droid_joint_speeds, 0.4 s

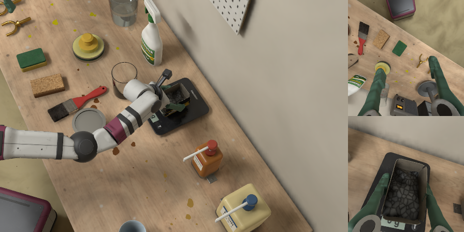R joints 22 65 51 -133 50 18, 504 -650 72, 51 -47 -73, -68 -74 0, 71. L joints 110 1 9 -156 112 -154, 526 -51 305, 0 0 -100, 0 100 0, 100. Torso joints 780. Camera -233 -761 1293, 48 7 -87, 26 -96 7

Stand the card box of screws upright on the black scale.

[0.13, -0.11, -0.16, -0.18, -0.03, 0.05, 0.38, 0.03, 0.00, -0.08, 0.00, -0.04, -0.02, 0.00, 0.000]
